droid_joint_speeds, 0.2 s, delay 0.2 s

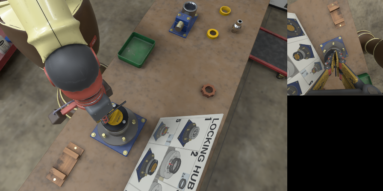R joints 40 13 31 89 -1 46 -102, 464 -369 181, 0 -1 -100, -88 47 0, 4. Torso joints 259. Camera 629 -487 726, -13 38 -91, 94 35 1

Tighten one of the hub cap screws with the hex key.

[0.00, 0.02, 0.00, -0.02, -0.01, 0.01, 0.98, 1.00, 0.000]
